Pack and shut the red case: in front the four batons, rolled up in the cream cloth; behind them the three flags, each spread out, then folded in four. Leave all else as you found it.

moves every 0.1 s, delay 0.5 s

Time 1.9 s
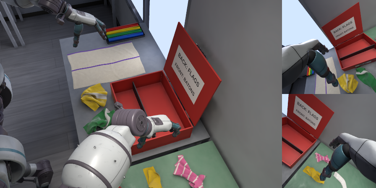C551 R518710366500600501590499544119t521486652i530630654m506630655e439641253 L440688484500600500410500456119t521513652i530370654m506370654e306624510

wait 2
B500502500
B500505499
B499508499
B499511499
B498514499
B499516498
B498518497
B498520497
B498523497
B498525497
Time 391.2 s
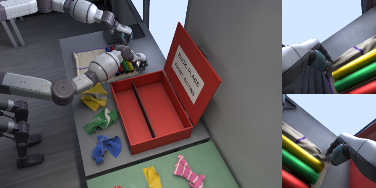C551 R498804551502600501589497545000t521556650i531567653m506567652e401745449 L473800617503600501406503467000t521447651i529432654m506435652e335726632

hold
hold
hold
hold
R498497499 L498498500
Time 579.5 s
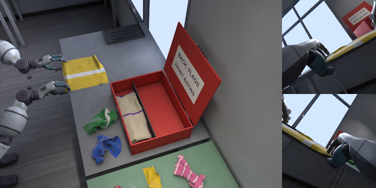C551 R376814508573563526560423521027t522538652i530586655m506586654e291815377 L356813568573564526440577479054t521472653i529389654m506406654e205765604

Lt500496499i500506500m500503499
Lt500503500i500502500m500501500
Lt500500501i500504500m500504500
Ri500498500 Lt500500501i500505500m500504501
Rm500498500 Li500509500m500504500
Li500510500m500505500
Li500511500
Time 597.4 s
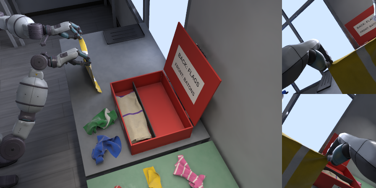C551 R427741501560577521573437525000t519555650i528567654m506566653e343778391 L406741560562575522429566475000t516447651i530440654m505436655e261744603

L498499501
hold
hold
hold
R501501500
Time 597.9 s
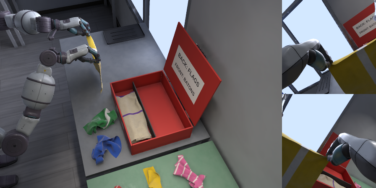C551 R438735498558579520575439526000t519556650i528567654m506566653e347772392 L418734557558579520425561474000t516446651i530440654m505436655e271741598

L500500500
R500501500
L501501500
hold
hold
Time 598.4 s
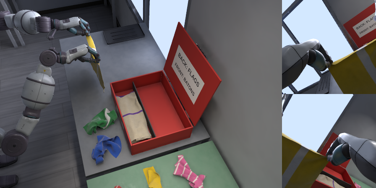C551 R438735498558579520574438526000t519556650i528567654m506566653e347772392 L417734557558579520426562474000t516446651i530440654m505436655e271741598

hold
hold
hold
hold
hold
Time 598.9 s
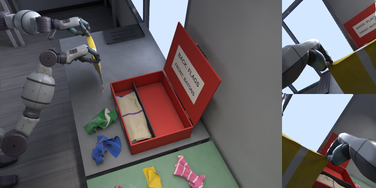C551 R438735498558579520574438526000t519556650i528567654m506566653e347772392 L417734557558579520426562474000t516446651i530440654m505436655e271741598

hold
hold
hold
hold
hold
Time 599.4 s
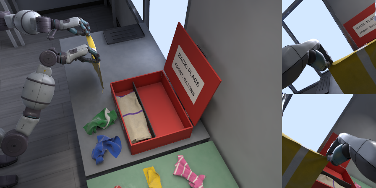C551 R438735498558579520574438526000t519556650i528567654m506566653e347772392 L417734557558579520426562474000t516446651i530440654m505436655e271741598

hold
hold
hold
hold
hold
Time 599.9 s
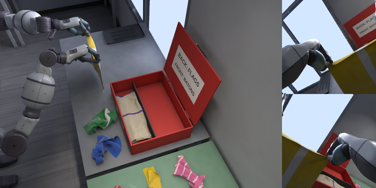C551 R438735498558579520574438526000t519556650i528567654m506566653e347772392 L417734557558579520426562474000t516446651i530440654m505436655e271741598

hold
hold
hold
hold
B500502500
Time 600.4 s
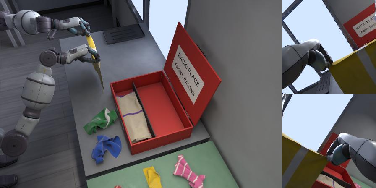C551 R438735498558579520574438526000t519556650i528567654m506566653e347772392 L417734557558579520426562474000t516446651i530440654m505436655e271741598

B501505500
B501508500
B502511500
B502514500
B503518500
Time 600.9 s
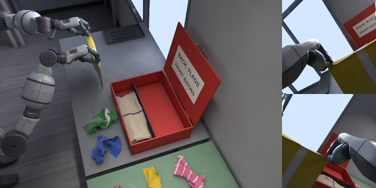C551 R438735498558579520574438526000t519556650i528567654m506566653e347772392 L417734557558579520426562474000t516446651i530440654m505436655e271741598

B504521500
B504524500
B504526500
B505529500
B505531500
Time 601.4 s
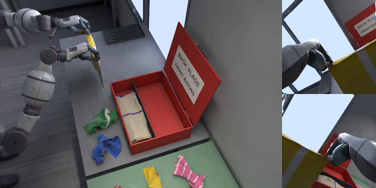C551 R437735504558579520574438526000t519556650i528567654m506566653e346772398 L416734563558579520426562474000t516446651i530440654m505436655e270741604

B506534500
B506536500
B506538500
B506539500
B506540500
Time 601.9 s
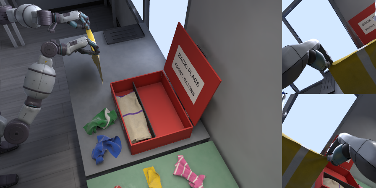C551 R435735518558579520574438526000t519556650i528567654m506566653e343772411 L414734577558579520426562474000t516446651i530440654m505436655e268741618

B507541500
B507542500
B507543500
B507543500
B507543500
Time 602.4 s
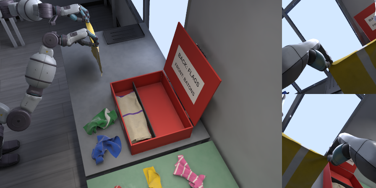C551 R431735537558579520574438526000t519556650i528567654m506566653e340772430 L411734596558579520426562474000t516446651i530440654m505436655e265741637

B507542500
B507542500
B507542500
B507541500
B506539500
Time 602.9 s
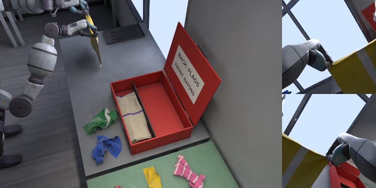C551 R428735558558579520574438526000t519556650i528567654m506566653e336772452 L407734617558579520426562474000t516446651i530440654m505436655e261741658

B506538500
B506536500
B506534500
B505532500
B505530500
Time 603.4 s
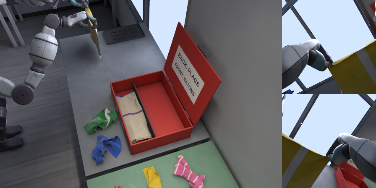C551 R424735579558579520574438526000t519556650i528567654m506566653e333772472 L404734638558579520426562474000t516446651i530440654m505436655e257741678

B504527500
B504524500
B503521500
B503519500
B503516500
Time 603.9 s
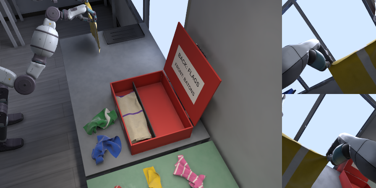C551 R421736596558579520574438526000t519556650i528567654m506566653e330772489 L401735655558579520426562474000t516446651i530440654m505436655e255741695

B502512500
B501509500
B501506500
hold
hold
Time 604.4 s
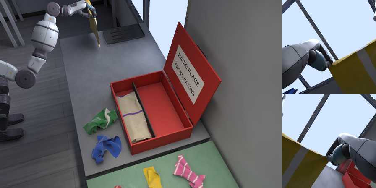C551 R419735606558579520574438526000t519556650i528567654m506566653e328772499 L399734665558579520426562474000t516446651i530440654m505436655e253741706

hold
hold
hold
hold
hold
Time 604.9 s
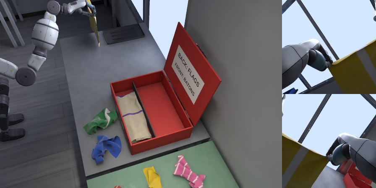C551 R419735609558579520574438526000t519556650i528567654m506566653e328772502 L398734668558579520426562474000t516446651i530440654m505436655e252741708

hold
hold
R511503494 L510503494
R521507488501500499500 L519508489501500499500
R521514485 L520514485
